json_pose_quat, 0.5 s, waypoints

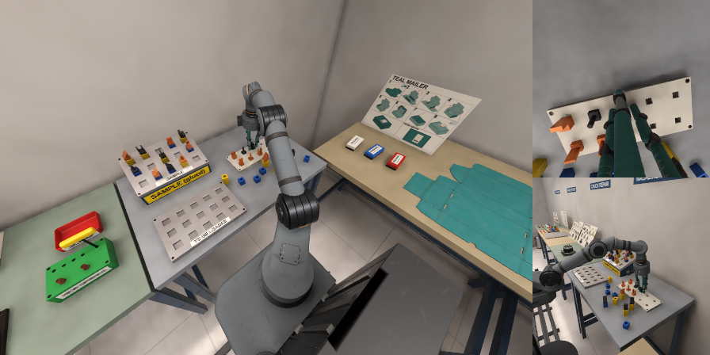R 650 -313 34, 15 -1 -99, 50 -86 8, 37. Base. Camera 0 119 653, 51 -42 -75, -64 -77 0
{"arm": {"position": [0.650, -0.313, 0.034], "rotation": [0.022, 0.963, 0.261, 0.070], "gripper": 0.037}, "base": [0.000, 0.000, 0.000]}

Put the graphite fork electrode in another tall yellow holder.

{"arm": {"gripper": 0.019}}
